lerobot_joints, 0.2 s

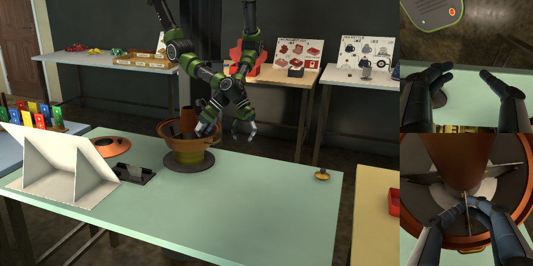R joints -43 31 48 -40 -97 -107, 464 42 158, -33 -32 -88, -78 62 6, 0, tips 0 -8 145, 12 8 146, -12 8 146. L joints -18 -33 103 -45 -64 -69, 281 230 62, 21 -8 -97, 34 94 0, 48, tips 0 33 146, 12 -32 146, -12 -32 147. Torso joints 824. Base. Camera 1799 143 736, -92 -7 -40, -8 100 -1
{"right_j1.pos": -43.3, "right_j2.pos": 30.6, "right_j3.pos": 48.4, "right_j4.pos": -40.2, "right_j5.pos": -97.1, "right_j6.pos": -107.5, "right_grip.pos": 0, "right_thumb_x.pos": 0.0, "right_thumb_y.pos": -7.7, "right_thumb_z.pos": 145.0, "right_index_x.pos": 11.5, "right_index_y.pos": 7.6, "right_index_z.pos": 146.2, "right_middle_x.pos": -11.5, "right_middle_y.pos": 7.6, "right_middle_z.pos": 146.2, "left_j1.pos": -18.0, "left_j2.pos": -33.2, "left_j3.pos": 103.4, "left_j4.pos": -45.2, "left_j5.pos": -64.0, "left_j6.pos": -68.9, "left_grip.pos": 38, "left_thumb_x.pos": 0.0, "left_thumb_y.pos": 33.2, "left_thumb_z.pos": 146.0, "left_index_x.pos": 11.5, "left_index_y.pos": -31.8, "left_index_z.pos": 146.2, "left_middle_x.pos": -11.5, "left_middle_y.pos": -32.2, "left_middle_z.pos": 146.9, "t1.pos": 824.2, "forward.pos": 0.0, "left.pos": 0.0, "turn_left.pos": 0.0}

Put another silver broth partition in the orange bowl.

{"right_j1.pos": -43.3, "right_j2.pos": 30.9, "right_j3.pos": 46.5, "right_j4.pos": -40.1, "right_j5.pos": -95.8, "right_j6.pos": -106.4, "right_grip.pos": 0, "right_thumb_x.pos": 0.0, "right_thumb_y.pos": 1.1, "right_thumb_z.pos": 140.5, "right_index_x.pos": 11.5, "right_index_y.pos": 0.6, "right_index_z.pos": 143.2, "right_middle_x.pos": -11.5, "right_middle_y.pos": 0.6, "right_middle_z.pos": 143.2, "left_j1.pos": -17.9, "left_j2.pos": -33.3, "left_j3.pos": 103.4, "left_j4.pos": -45.2, "left_j5.pos": -64.0, "left_j6.pos": -69.0, "left_grip.pos": 38, "left_thumb_x.pos": 0.0, "left_thumb_y.pos": 33.1, "left_thumb_z.pos": 146.0, "left_index_x.pos": 11.5, "left_index_y.pos": -31.9, "left_index_z.pos": 146.1, "left_middle_x.pos": -11.5, "left_middle_y.pos": -32.2, "left_middle_z.pos": 146.6, "t1.pos": 824.2, "forward.pos": 0.0, "left.pos": 0.1, "turn_left.pos": 0.0}
